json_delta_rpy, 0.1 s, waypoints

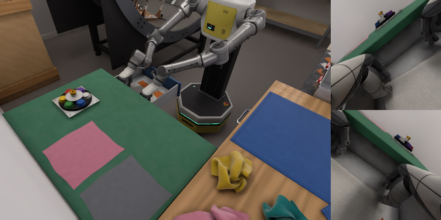R 800 -235 714, 15 0 -99, 99 -2 15, 24, tips 15 30 134, 25 71 135, 7 71 135, -11 43 71. L 809 -39 715, 15 -2 -99, -98 9 -15, 24, tips 15 -30 134, 26 -70 135, 7 -71 135, -11 -43 71. Base. Camera 1436 623 1593, -55 -43 -71, -66 75 6

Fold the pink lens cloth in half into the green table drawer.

{"right": {"position": {"x": 2.2, "y": 0.1, "z": 0.1}, "rotation": {"roll": 0.2, "pitch": -0.5, "yaw": 0.0}, "thumb": {"thumb_x": -0.4, "thumb_y": -0.2, "thumb_z": 0.1}, "index": {"index_x": -0.2, "index_y": 1.0, "index_z": 0.6}, "middle": {"middle_x": 0.0, "middle_y": 0.1, "middle_z": 0.0}, "ring": {"ring_x": -0.1, "ring_y": 0.4, "ring_z": -0.6}}, "left": {"position": {"x": 2.0, "y": -0.2, "z": 0.3}, "rotation": {"roll": 0.1, "pitch": -0.6, "yaw": 0.0}, "grip": 0.24, "thumb": {"thumb_x": 0.4, "thumb_y": -0.1, "thumb_z": 0.3}, "index": {"index_x": 0.0, "index_y": -0.3, "index_z": -0.4}, "middle": {"middle_x": 0.1, "middle_y": 0.0, "middle_z": 0.3}, "ring": {"ring_x": 0.0, "ring_y": 0.0, "ring_z": 0.1}}, "base": {"forward": -0.7, "left": -0.3, "turn_left": 0.0}}
